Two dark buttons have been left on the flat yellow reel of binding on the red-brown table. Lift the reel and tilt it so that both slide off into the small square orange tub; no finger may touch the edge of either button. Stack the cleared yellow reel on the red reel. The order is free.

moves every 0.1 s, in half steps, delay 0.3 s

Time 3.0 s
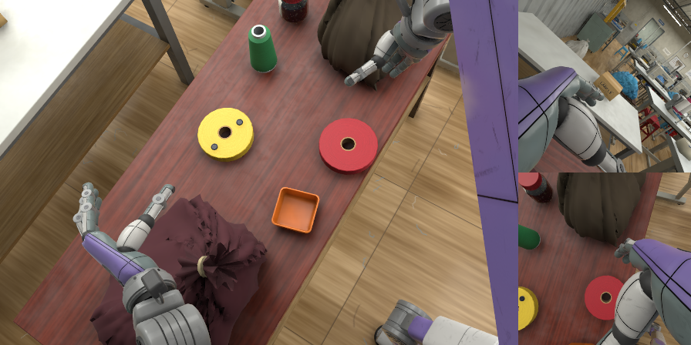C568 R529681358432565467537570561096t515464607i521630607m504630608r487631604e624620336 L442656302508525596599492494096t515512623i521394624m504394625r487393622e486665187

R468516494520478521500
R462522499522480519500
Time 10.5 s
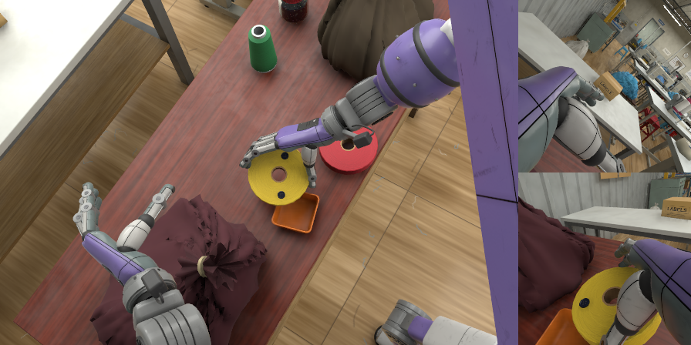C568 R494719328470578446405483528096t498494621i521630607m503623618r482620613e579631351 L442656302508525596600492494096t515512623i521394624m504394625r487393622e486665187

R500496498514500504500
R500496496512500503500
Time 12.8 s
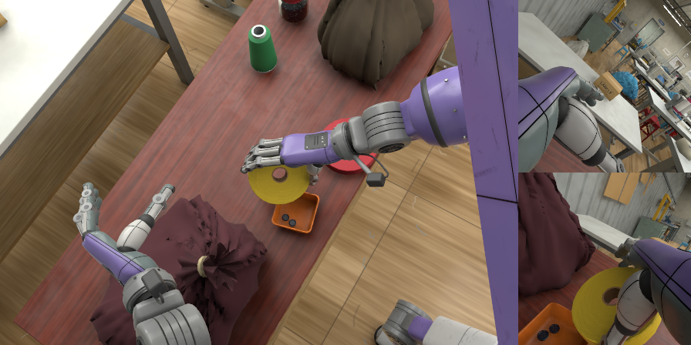C568 R495716326462590478408465519096t498494621i521630607m503623618r482620613e600645336 L442656302508525596600492494096t515512623i521394624m504394625r487393622e486665187

R532492520476524497500
R532496522476526499500
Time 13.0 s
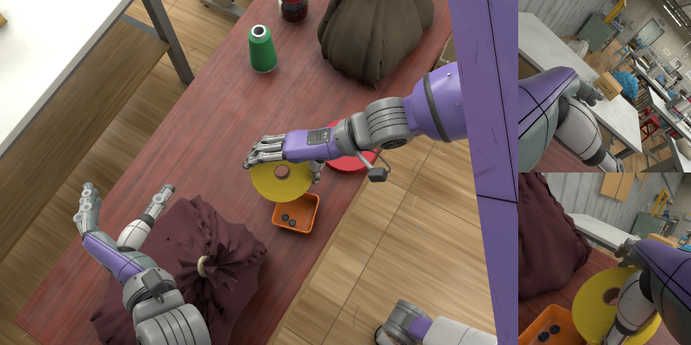C568 R497714327461588474409468525096t498494621i521630607m503623618r482620613e603644336 L442657302508525596599492494096t515512623i521394624m504394625r487393622e486665187

R534500522476526499500
R533500522478526501500
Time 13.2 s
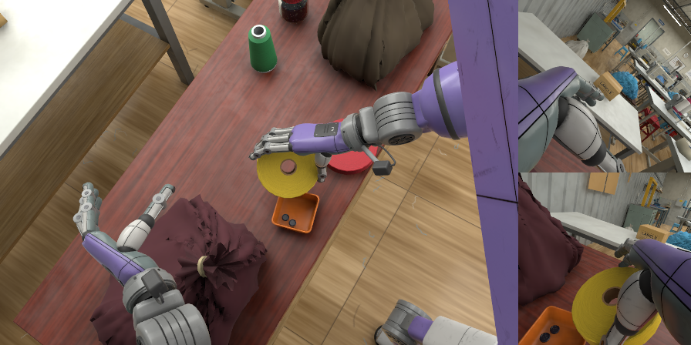C568 R500713329460586469411472536096t498494621i521630607m503623618r482620613e606643335 L442656302508525596599492494096t515512623i521394624m504394625r487393622e486665187

R534500522478526501500
R534504522480526501500
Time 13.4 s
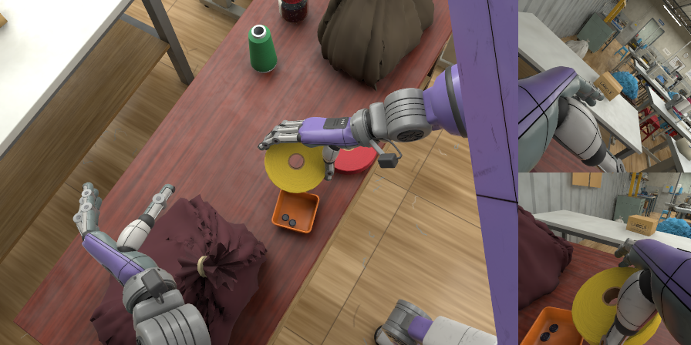C568 R503713332457583465415476548096t498494621i521630607m503623618r482620613e610642333 L442657302508525596599492494096t515512623i521394624m504394625r487393622e486665187

R533506524479528503500
R534506522479528505500
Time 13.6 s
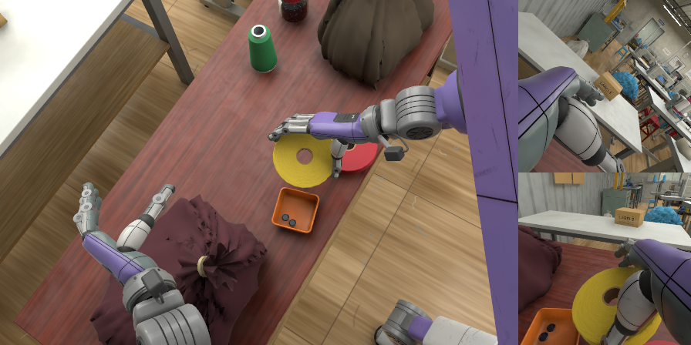C568 R507713334453580463421480558096t498494621i521630607m503623618r482620613e613642331 L442657302508525596599492494096t515512623i521394624m504394625r487393622e486665187

R534508522479528505500
R532510520481528508500
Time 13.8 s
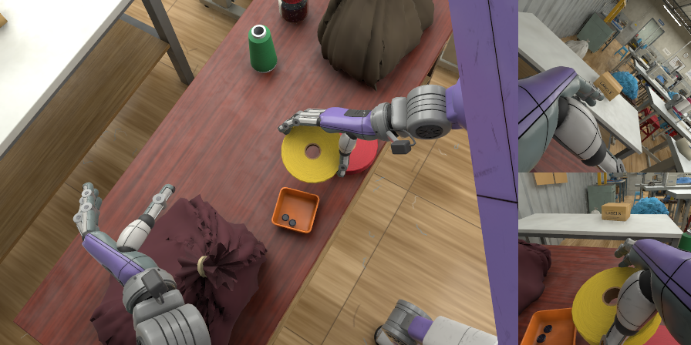C568 R511713337447575461429486569096t498494621i521630607m503623618r482620613e616642328 L442656302508525596599492494096t515512623i521394624m504394625r487393622e486665187

R532512520483530508500
R532516520485530508500
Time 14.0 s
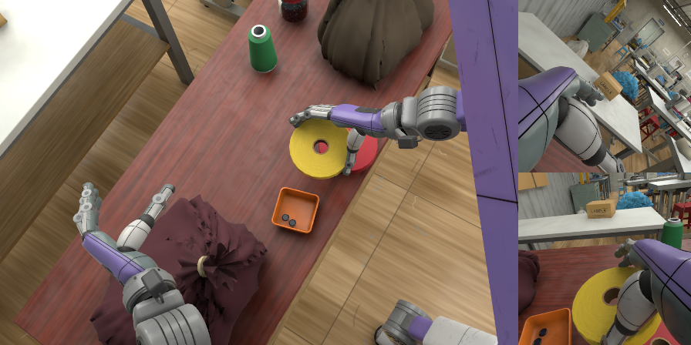C568 R514713339443572461435489575096t498494621i521630607m503623618r482620613e619642325 L442656302508525596599492494096t515512623i521394624m504394625r487393622e486665187

R534522520487530506500
R532532518494526503500
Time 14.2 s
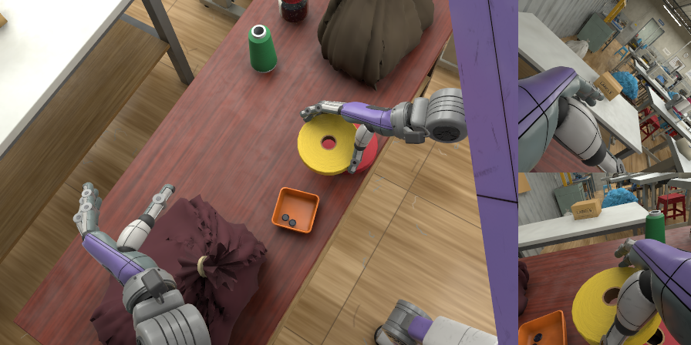C568 R517714341436567463444493583096t498494621i521630607m503623618r482620613e621644321 L442657302508525596599492494096t515512623i521394624m504394625r487393622e486665187

R528544516498520502500
R517540510500510500500
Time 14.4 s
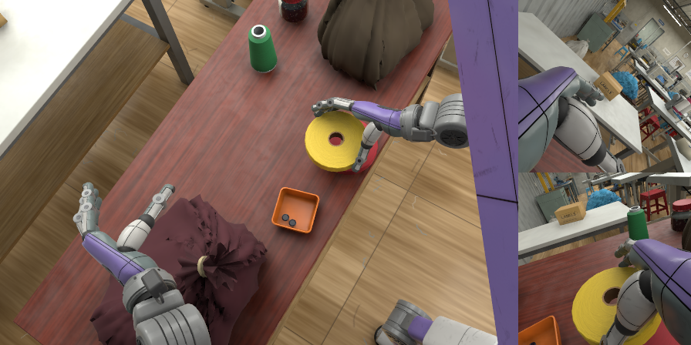C568 R521716344430563467454496589096t498494621i521630607m503623618r482620613e623646316 L442656302508525596599492494096t515512623i521394624m504394625r487393622e486665187

R507530505
R502518500
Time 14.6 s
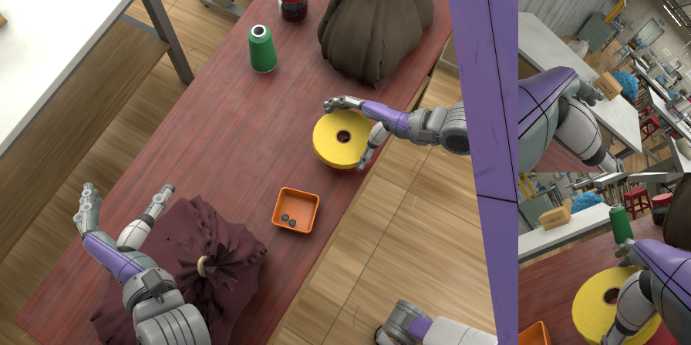C568 R524720346427562472463498593096t498494621i521630607m503623618r482620613e623649312 L442656302508525596599492494096t515512623i521394624m504394625r487393622e486665187

R500508498
hold
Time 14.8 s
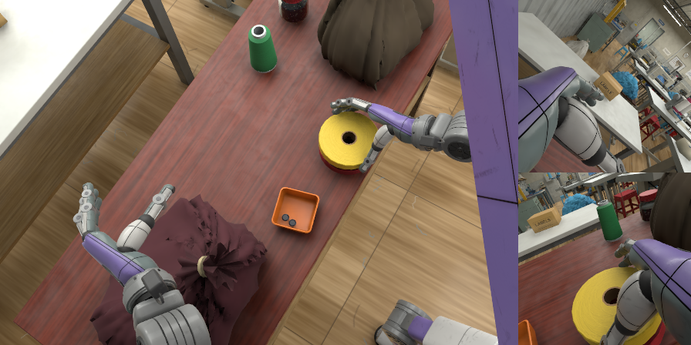C568 R526724347426562474465498594096t498494621i521630607m503623618r482620613e621650313 L442656302508526596600492494096t515512623i521394624m504394625r487393622e486665187

R500504500
hold
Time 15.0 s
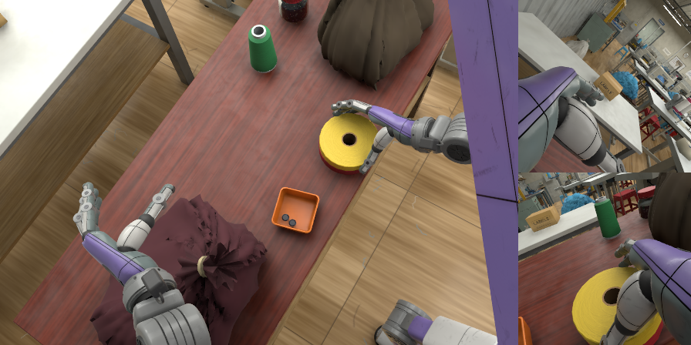C568 R526725347426562474465498594096t498494621i521630607m503623618r482620613e621650313 L442656302508525596600492494096t515512623i521394624m504394625r487393622e486665187

hold
Rt498514503m500491503r500491503
Rt499500500m499500500r499500500
R500504498t500499500m500501499r500501499
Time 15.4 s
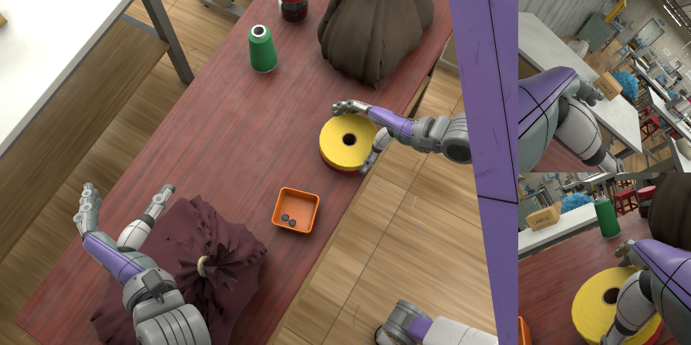C568 R526726347426562474465498594096t499493621i521630607m503623618r483620613e621650313 L442657302508525596600492494096t515512623i521394624m504394625r487393622e486665187

Rt498500499m500502498r500502499
Rt498499499m500502498r500502498
Rt499499499m500502498r500502498
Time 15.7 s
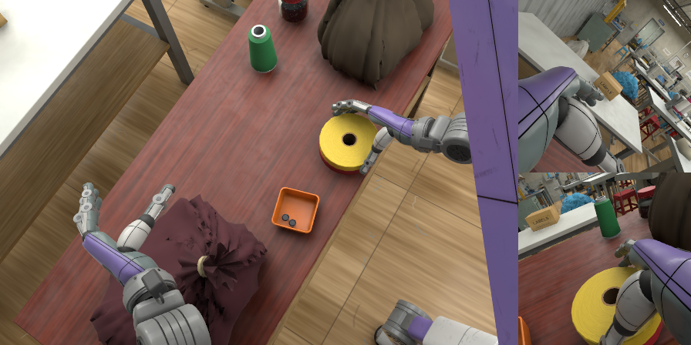C568 R526726347426562474465498594096t499491621i521630607m503624617r483621612e621650313 L442657302508525596599492494096t515512623i521394624m504394625r487393622e486666187

R500496500t506484491m500508491r502507494
R504486502t511478488m500507491r503507495
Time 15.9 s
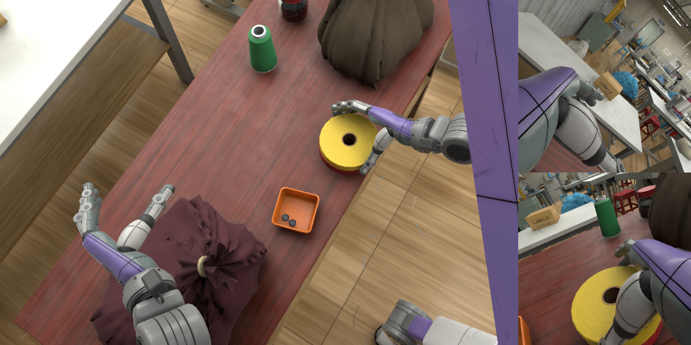C568 R526726347426562474465498594096t498491621i521630607m503626616r483622611e621650313 L442657302508525596599492494096t515512623i521394624m504394625r487393622e486666187

R510466503t513480489m500503495r503505496
R519448506500500502500t510488493r502502498
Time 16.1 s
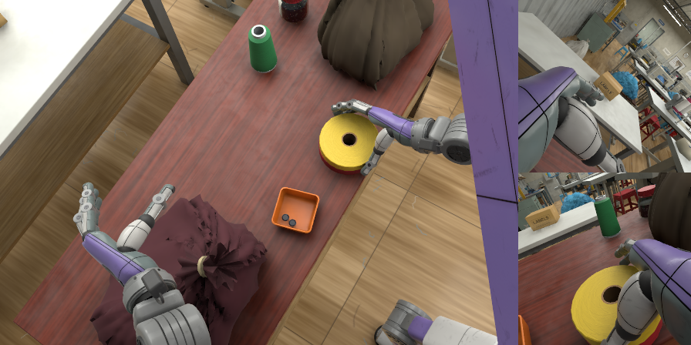C568 R526726347426562474465498594096t498489620i521630607m503627615r483624610e621650313 L442657302508525596599492494096t515512623i521394624m504394625r487393622e486666187

R531430510501502506500t509494495m501498501r502501499
R539420513501502510500t504497498
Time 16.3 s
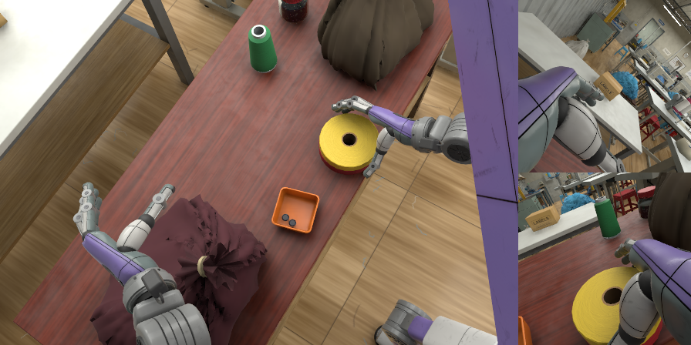C568 R526724347426562474465498594096t503474613i521630607m503633608r485629606e623648312 L442656302508525596599492494096t515512623i521394624m504394625r487393622e486665187

R543422513499502510500
R542428515499502510500
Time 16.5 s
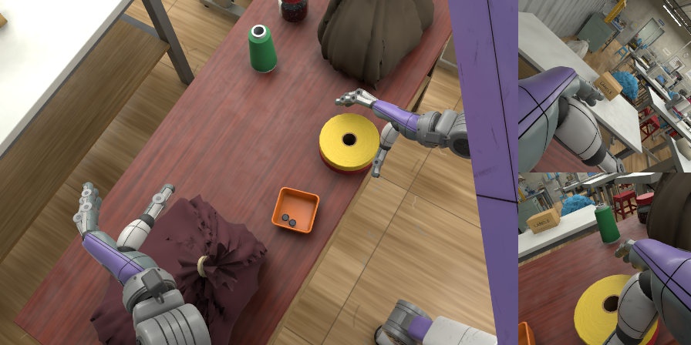C568 R530715348425561475466497594096t513465607i521630607m504631608r487630604e628643312 L442656302508525596600492494096t515512623i521394624m504394625r487393622e486665187

R533444512
R517468506500500504500
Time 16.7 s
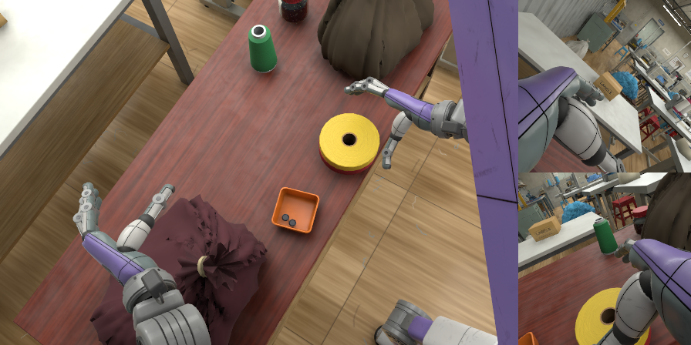C568 R535706350423558475467496594096t515464607i521630607m504631608r487631604e633635313 L442656302508525596599492494096t515512623i521394624m504394625r487393622e486665187

R508486503
hold
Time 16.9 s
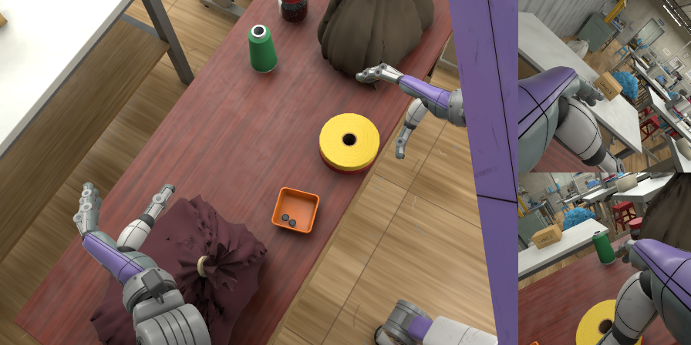C568 R538700351421557476467495594096t515464606i521630607m504631608r487631604e636628315 L442656302508525596600492494096t515512623i521394624m504394625r487393622e486665187

hold
R500500500
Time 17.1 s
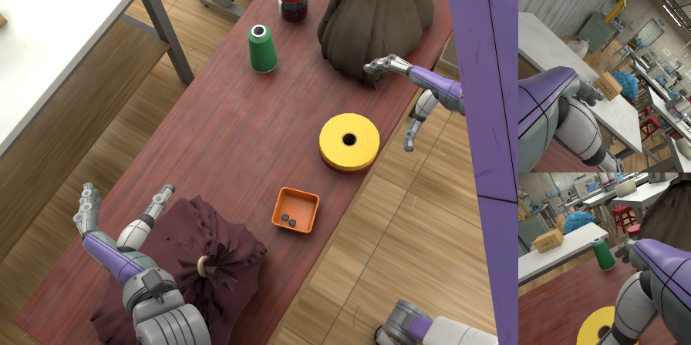C568 R540698352421556476467495594096t515464606i521630607m504631608r487631604e637626316 L442657302508525596599492494096t515512623i521394624m504394625r487393622e486665187

hold
hold
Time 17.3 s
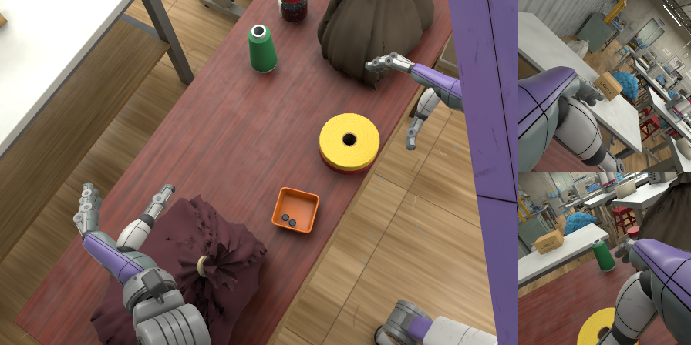C568 R540698352421556476467495594096t515464606i521630607m504631608r487631604e637626316 L442657302508525596599492494096t515512623i521394624m504394625r487393622e486665187

hold
hold
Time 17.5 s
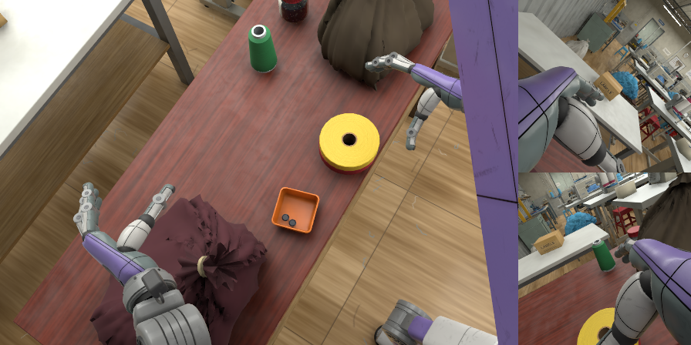C568 R540697352421556476467495594096t515464606i521630607m504631608r487631604e637626316 L442656302508525596600492494096t515512623i521394624m504394625r487393622e486665187

hold
hold
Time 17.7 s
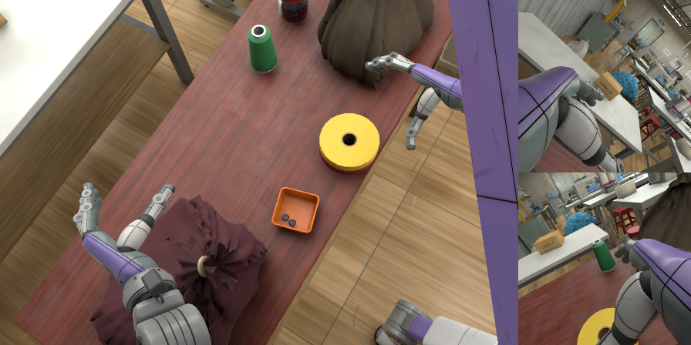C568 R540697352421556476467495594096t515464606i521630607m504631608r487631604e637626316 L442656302508525596600492494096t515512623i521394624m504394625r487393622e486665187

hold
hold
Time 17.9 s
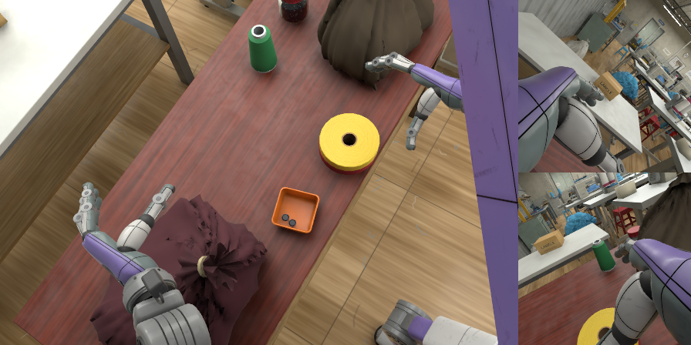C568 R540698352421556476467495594096t515464606i521630607m504631608r487631604e637626316 L442656302508525596600492494096t515512623i521394624m504394625r487393622e486665187

done
